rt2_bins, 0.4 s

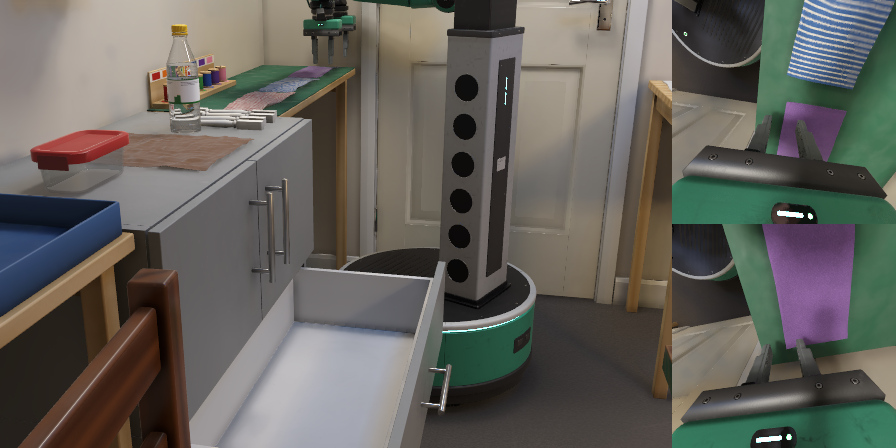R 559 -278 852, 0 0 -100, 91 41 -1, 36. L 474 -92 853, 0 0 -100, 91 42 0, 36. Base. Camera -1031 1769 1127, 58 -75 -32, -79 -62 0

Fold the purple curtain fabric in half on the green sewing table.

0 129 129 114 128 128 128 172 130 130 113 128 129 128 172 128 128 128
